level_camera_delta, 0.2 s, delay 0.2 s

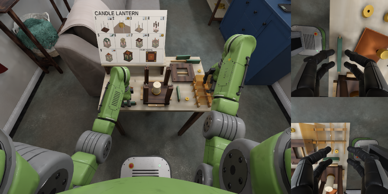R 344 567 396, 0 100 0, 2 0 -100, 40, tips 19 -28 147, 18 28 147, -18 28 147, -18 -28 147. L -116 707 375, 0 100 0, -5 0 100, 25, tips 18 20 146, 18 -20 146, -18 -20 146, -18 20 146. Base. Camera 1552, 0 87 50, 100 0 0

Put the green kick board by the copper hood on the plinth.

R500500500500500500499i500500500m500500500r500500500 L499511500500500500499t500500500i500500500m500499500r500500501 B500500500
